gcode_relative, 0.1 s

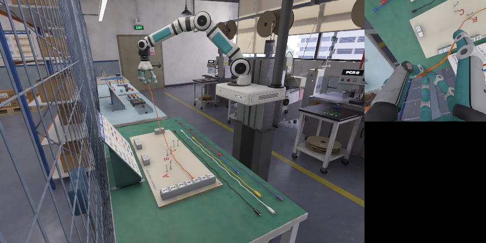R 579 -363 1228, 3 -2 -100, 97 24 2, 7, tips 0 -11 144, 89 -29 145, 6 10 144, -6 10 145, -89 -29 145. Base. Camera 883 987 1443, -36 -86 -36, -92 40 -4

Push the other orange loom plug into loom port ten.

G91 G1 X-0.5 Y7.6 Z-14.7 A0.3 B0.5 C0.7 S5.0
